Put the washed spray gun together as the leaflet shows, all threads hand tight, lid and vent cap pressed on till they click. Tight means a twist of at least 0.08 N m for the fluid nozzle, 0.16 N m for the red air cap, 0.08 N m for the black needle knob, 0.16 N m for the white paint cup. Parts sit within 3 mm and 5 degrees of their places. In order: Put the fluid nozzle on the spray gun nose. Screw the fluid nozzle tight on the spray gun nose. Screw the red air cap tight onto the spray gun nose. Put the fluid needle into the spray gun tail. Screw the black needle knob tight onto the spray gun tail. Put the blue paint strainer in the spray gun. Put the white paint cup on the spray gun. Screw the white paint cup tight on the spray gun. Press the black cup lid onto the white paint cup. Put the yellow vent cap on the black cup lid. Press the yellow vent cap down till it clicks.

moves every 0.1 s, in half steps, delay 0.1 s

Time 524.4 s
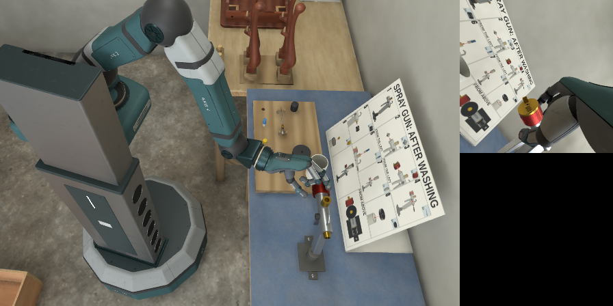C556 R555711363557563448573432497030t516518624i515582626m506544575e469617404

R562494497498496499500i500496500
R574550497501496503500i500500501
R526568499504498509500i500501500
R471554501505502519500t501510500i500501500
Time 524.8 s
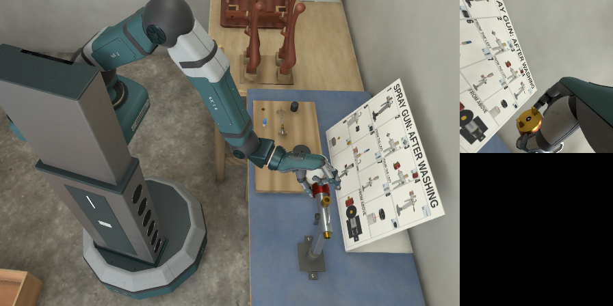C556 R565712362558564449574433499036t514509624i515576626m506543573e471618405

R435510503507504527500t501510500m500499501
R446466500509502528500t500503500m500497502
R498436496507500527500i500491500m500499500
R536448498507496527500t500498500i501491499
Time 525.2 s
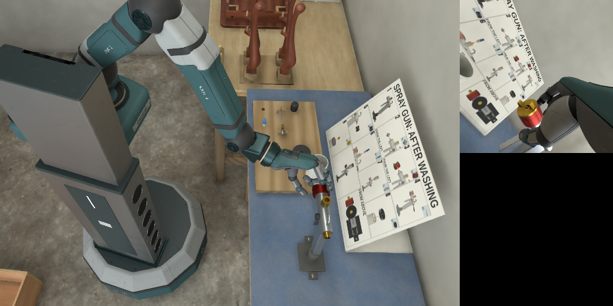C556 R556709363544576452585447495029t515518625i515581626m506544575e464611407

R564510498507494527500i500497500
R559568498507494527500
R504572500508498526500t502505500i500501500
R455542501508502526500t503511500
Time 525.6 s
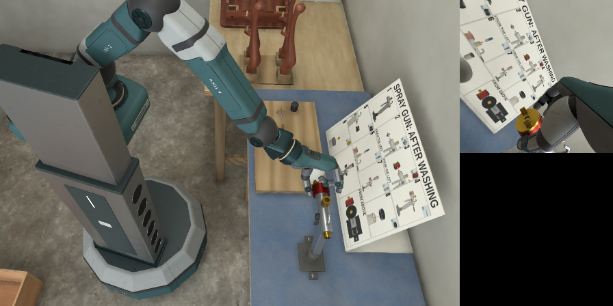C556 R565713362530585457594465496035t514510625i515576626m506544573e466612408

R438484503509502528500t502509500m500499501
R458446500509500528500t501503500
R520438498508496526500t500499500m500497499
R557470502508492526500i500490500
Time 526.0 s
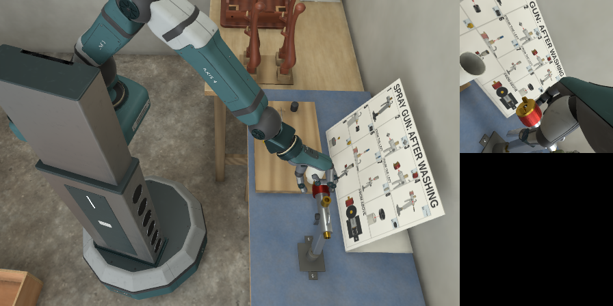C556 R557707362513592463599484495029t516518625i515581626m506544574e460607409

R557538502508492526500i500497500
R532580498507494523500i499500500
R494554499505498515500t502506500i500501500
R478500501502502504500t503502500i500495500
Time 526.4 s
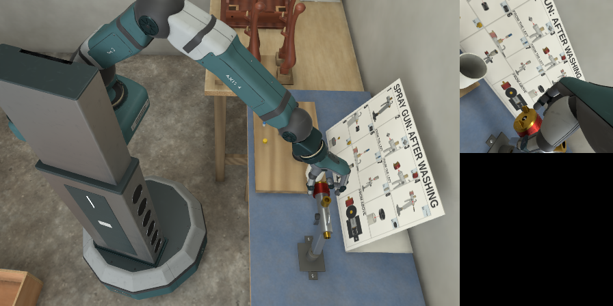C556 R564714362497595468600503499036t514509624i515576625m506543574e468615407

R475474503t501499500
Ri500495500
hold
Rt500508500i500492499
